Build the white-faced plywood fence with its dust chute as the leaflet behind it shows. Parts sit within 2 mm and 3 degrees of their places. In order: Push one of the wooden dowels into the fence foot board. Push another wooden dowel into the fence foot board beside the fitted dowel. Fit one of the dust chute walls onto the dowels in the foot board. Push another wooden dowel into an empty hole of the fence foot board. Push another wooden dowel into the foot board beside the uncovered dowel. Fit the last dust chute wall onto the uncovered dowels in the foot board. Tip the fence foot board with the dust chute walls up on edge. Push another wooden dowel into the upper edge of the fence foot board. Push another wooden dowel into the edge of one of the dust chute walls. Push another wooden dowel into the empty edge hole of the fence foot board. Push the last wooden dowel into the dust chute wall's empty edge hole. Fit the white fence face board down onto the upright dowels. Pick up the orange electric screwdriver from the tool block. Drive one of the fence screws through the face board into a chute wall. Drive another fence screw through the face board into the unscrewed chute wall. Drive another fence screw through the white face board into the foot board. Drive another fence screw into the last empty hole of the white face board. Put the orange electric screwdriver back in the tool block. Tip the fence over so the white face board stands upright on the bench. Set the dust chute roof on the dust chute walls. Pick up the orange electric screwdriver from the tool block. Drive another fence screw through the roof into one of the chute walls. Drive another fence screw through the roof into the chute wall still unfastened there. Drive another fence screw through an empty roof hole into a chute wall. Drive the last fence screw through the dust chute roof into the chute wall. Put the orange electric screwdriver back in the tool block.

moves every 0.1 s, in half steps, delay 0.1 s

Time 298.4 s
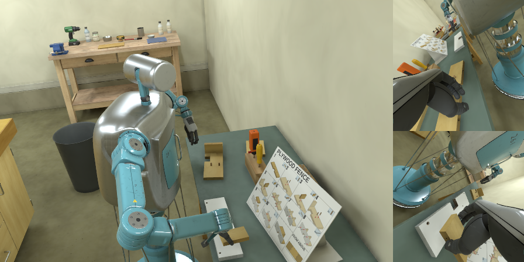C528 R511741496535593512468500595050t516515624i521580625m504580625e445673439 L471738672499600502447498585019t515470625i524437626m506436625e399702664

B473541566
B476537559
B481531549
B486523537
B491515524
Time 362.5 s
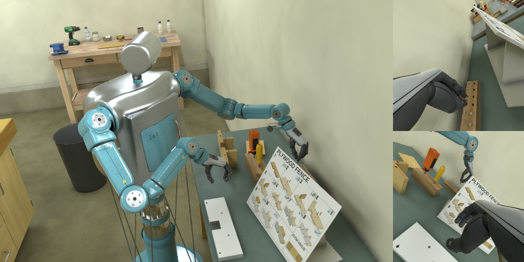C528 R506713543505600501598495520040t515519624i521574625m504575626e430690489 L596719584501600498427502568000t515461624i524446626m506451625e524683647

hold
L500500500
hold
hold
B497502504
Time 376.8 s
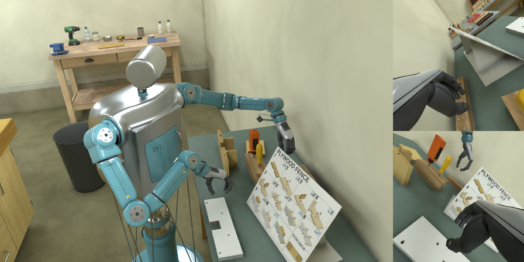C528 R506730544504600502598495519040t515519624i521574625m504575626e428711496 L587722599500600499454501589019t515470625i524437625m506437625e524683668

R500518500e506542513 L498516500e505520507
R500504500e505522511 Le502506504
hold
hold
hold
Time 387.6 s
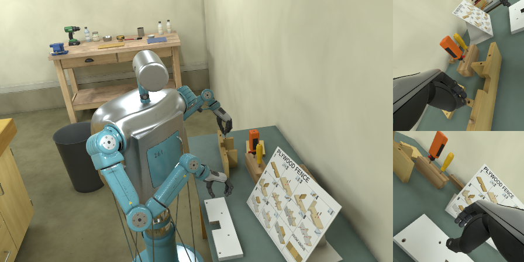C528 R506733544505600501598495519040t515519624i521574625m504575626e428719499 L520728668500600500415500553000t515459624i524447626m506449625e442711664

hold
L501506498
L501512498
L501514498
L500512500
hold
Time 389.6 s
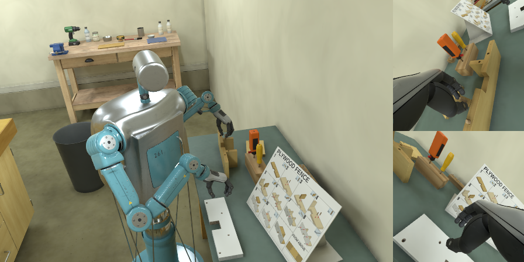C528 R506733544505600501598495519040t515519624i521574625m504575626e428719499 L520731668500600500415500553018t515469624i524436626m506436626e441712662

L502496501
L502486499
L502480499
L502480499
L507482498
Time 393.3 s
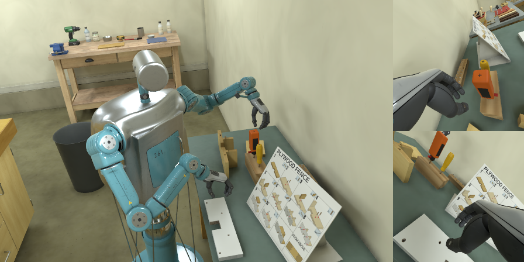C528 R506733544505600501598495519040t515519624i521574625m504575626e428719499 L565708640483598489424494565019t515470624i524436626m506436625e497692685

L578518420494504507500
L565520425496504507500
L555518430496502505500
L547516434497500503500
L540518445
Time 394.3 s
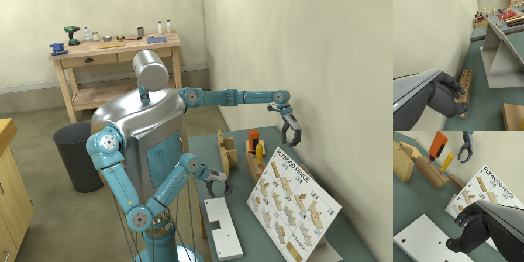C528 R506733544505600501598495519040t515519624i521574625m504575626e428719499 L593716607472595486427489567019t515470624i524436626m506436625e530680667

L550536402507500491500
L549542406508500488500
L548548410507500483500
L548558416508500479500
L548570426511500474500
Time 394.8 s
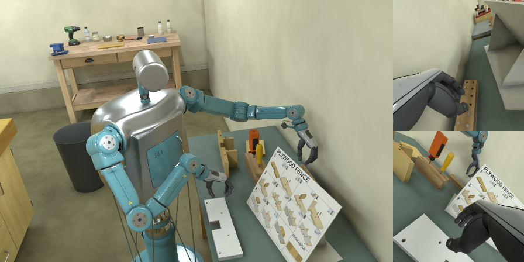C528 R506733544505600501598495519040t515519624i521574625m504575626e428719499 L606726582479597491427491568019t515470624i524436626m506436625e540687641

L541568441511500476500
L530556459508500479500
L521540477504500485500
L514528487503500488500
L508516492
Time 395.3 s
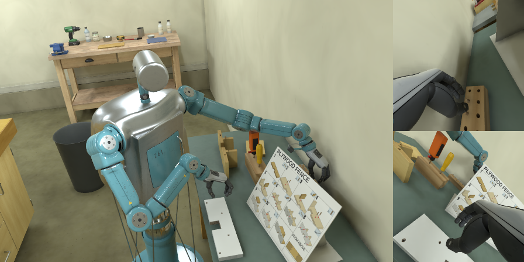C528 R506733544505600501598495519040t515519624i521574625m504575626e428719499 L616741568497600499426498567019t515470624i524436626m506436625e541690624

hold
hold
hold
hold
hold
L500510500
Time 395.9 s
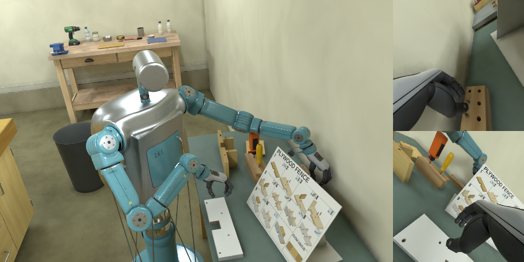C528 R506733544505600501598495519040t515519624i521574625m504575626e428719499 L618743567500600500426500567019t515470624i524436626m506436625e540691623

L501518502501500498500
L500522500
L500518500
L500516500
L500516500
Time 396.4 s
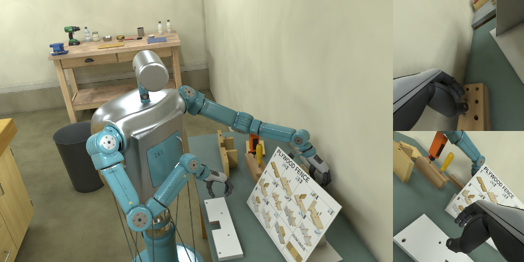C528 R506733544505600501598495519040t515519624i521574625m504575626e428719499 L618747567500600500426500567019t515470624i524436626m506436625e540692622

hold
hold
Lt500497500i500504500m500503500
Lt500495500i500506500m500505500
Li500506500m500505500
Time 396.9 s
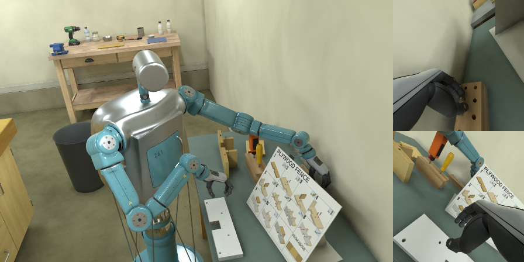C528 R506733544505600501598495519040t515519624i521574625m504575626e428719499 L618749567500600500426500567018t515470624i524437626m506437625e540692621

Lt500495500i500507500m500506500
Lt500495500i500506500m500506500
Lt500495500i500507500m500506500
Lt500495500m500506500
hold
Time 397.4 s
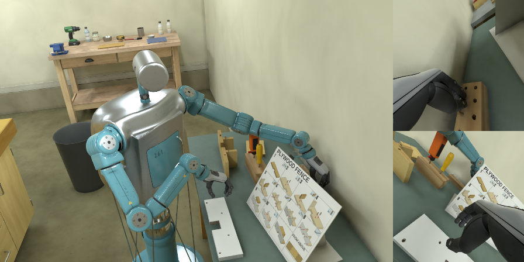C528 R506733544505600501598495519040t515519624i521574625m504575626e428719499 L618749567500600500426500567002t515462625i524446626m506446626e540692621

Lt500497499i499503499m500501499
hold
hold
Lt500495499i499505499m500503499
hold
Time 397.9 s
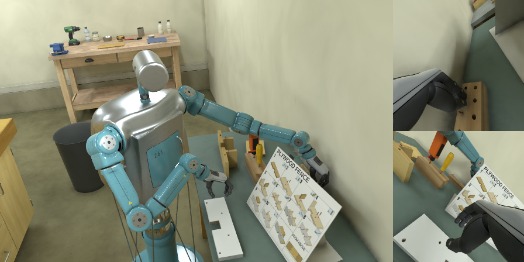C528 R506733544505600501598495519040t515519624i521574625m504575626e428719499 L618749567500600500426500567000t515461625i524448626m506447625e540692621

hold
hold
hold
hold
L500492500
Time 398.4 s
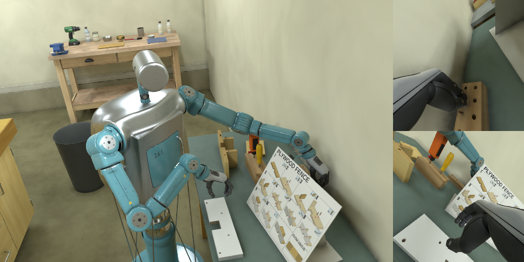C528 R506733544505600501598495519040t515519624i521574625m504575626e428719499 L618749567500600500426500567000t515460625i524452625m506448626e540692621

L500480500
L500470500
L500464500
L498452501
L492440506499504502500
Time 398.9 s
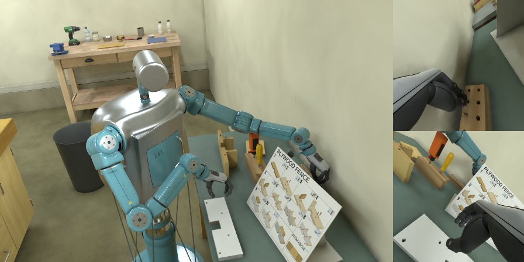C528 R506733544505600501598495519040t515519624i521574625m504575626e428719499 L618743568500600500426500567000t515460625i523453625m506448626e540691623

L479424515496510505500
L467412522495516509500
L455410529493520510500
L447414535493522509500
L437424541493524509500i500497500e492480573
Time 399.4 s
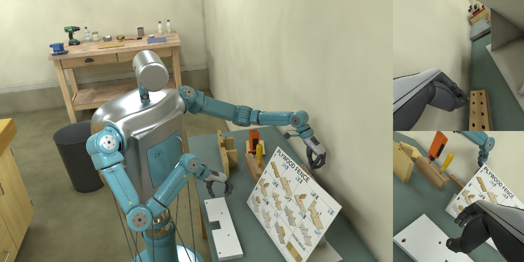C528 R506733544505600501598495519040t515519624i521574625m504575626e428719499 L611723572496600497433499575000t515459624i523453624m506449625e541687634

L428434544494526507500
L418446548495530505500
L414456549493534504500
L409462550493534502500
L408468549494536500500
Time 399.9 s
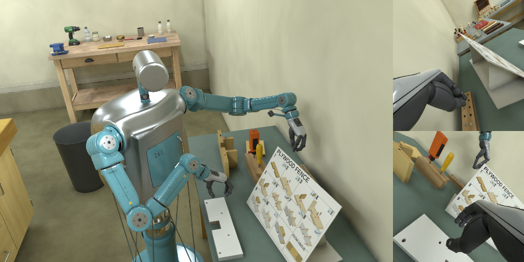C528 R506733544505600501598495519040t515519624i521574625m504575626e428719499 L591707583491599493454502589000t514459625i523452625m506449625e537683654

L404474548495538496500
L402482546493540494500e449470577
L399486543496544493500e448492560
L397492542497546489500e448526539
L398502544499546487500i501498500e446554524
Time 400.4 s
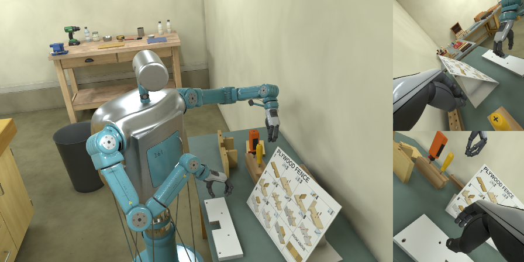C528 R506733544505600501598495519040t515519624i521574625m504575626e428719499 L566700596493599492487507599000t514459625i523452625m506449625e525677674

L401512549501544488500
L406524553505540491500
L412538555506532493500t501498499
L418546556507526498500i501497500
L422552557506520500500e412540517
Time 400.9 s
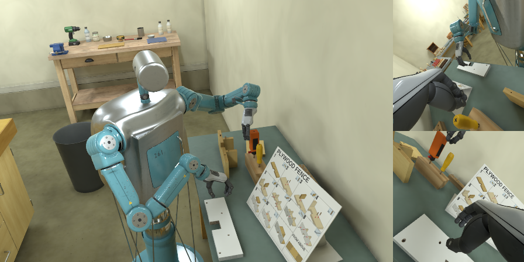C528 R506733544505600501598495519040t515519624i521574625m504575626e428719499 L541705609502600494524505597000t514460625i523453625m506449625e508693679

L424556556506514502500t501497499m500502499e403516529
L429558555505510504500i501498500e398500532
L436554551505508504500e405486530
L449550542505506504500e421484522
L470544525503504503500i501497501
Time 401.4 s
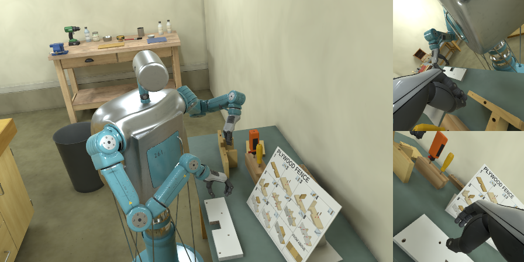C528 R506733544505600501598495519040t515519624i521574625m504575626e428719499 L522719623501600498537501593000t514460624i523453625m507450625e483697686

L489536509
L498524501
L500516500i500498500
hold
Lt501496499
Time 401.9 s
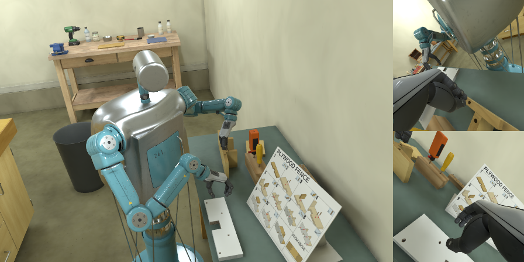C528 R506733544505600501598495519040t515519624i521574625m504575626e428719499 L518727627500600500538500592000t514460624i524452625m507450625e475697686

hold
L500500500
hold
Lt501497499
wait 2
L500476500
L504456495500498500500
L517470467497492503500t501500499i502492502m500498500
L532496438496486507500t500506500i502488502m500492501
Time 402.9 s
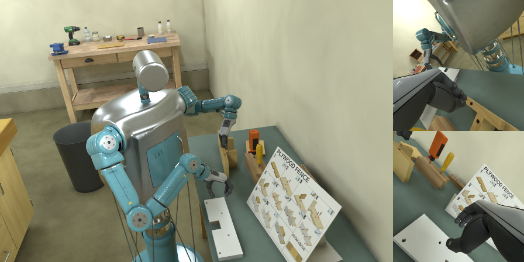C528 R506733544505600501598495519040t515519624i521574625m504575626e428719499 L518723626500600500538500593000t514460624i523453625m507450625e477696687

L537504411498476506500t500510500i502485501m500488500
L537496396502466501500i500488500m500489500
L540484393504460495500t501506500i500491499
L547476399507456491500i500495499
L563470414509456490500t501500500i500498499
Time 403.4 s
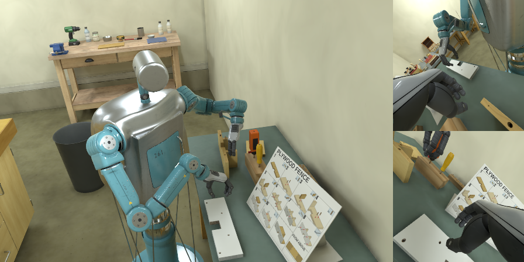C528 R506733544505600501598495519040t515519624i521574625m504575626e429719499 L527721604498600501515500599017t514469624i524438626m507437625e498694683

L581466433509458490500e609436466
L599466459507462490500e584442465
L609470480508468488500e562460465
L613476498507478490500e543486464
L614482507507486491500
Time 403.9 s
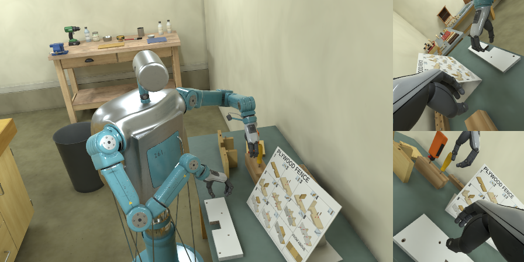C528 R506733544505600501598495519040t515519624i521574625m504575626e428719499 L549713589505599510479491597018t515470624i524436625m507436625e523680675

L613488511506490493500
L613492513504492493500
L613496513504494493500
L615500513
L615502511504498495500
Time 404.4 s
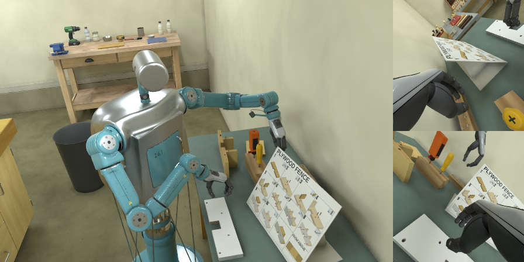C528 R506733544505600501598495519040t515519624i521574625m504575626e428719499 L580710592509598516469488594018t515470624i524436625m507436625e532682663

L609502510504498493500
L589502508
L568502509503500497500
L546502507503500497500
L529500502
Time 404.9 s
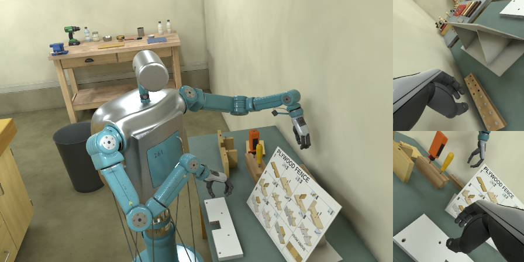C528 R506733544505600501598495519040t515519624i521574625m504575626e428719499 L605710595511598518468486594018t515470624i524436625m507436625e540681648

hold
L504500499
hold
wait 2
Lt500501501i500498501m500501500
Lt500510502i499488503m499507496
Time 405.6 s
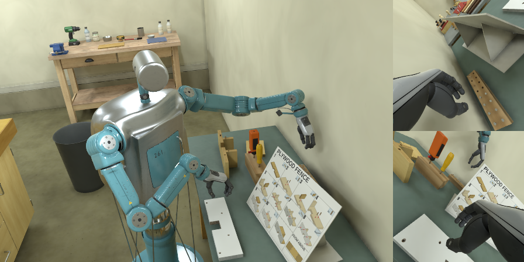C528 R506733544505600501598495519040t515519624i521574625m504575626e428719499 L609710595512597519468486594018t515470624i524436625m507436625e541681646

Lt500525502i497473502m498518477
Lt500536499i494465499m499519460
Lt501533497i495471496m500511458
Li496484496m501500476
Lt500509498i496494498m501500489
